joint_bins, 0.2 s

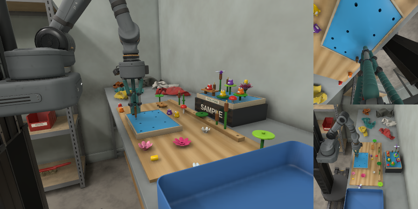R joints -78 89 28 136 -7 19 -4, 351 100 68, 0 -1 -100, -17 -99 1, 13. Torso joints 762. Base. Camera 220 -595 279, 30 92 -26, 95 -32 -5

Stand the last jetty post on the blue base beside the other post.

128 128 131 128 128 125 129 17 128 128 128 128
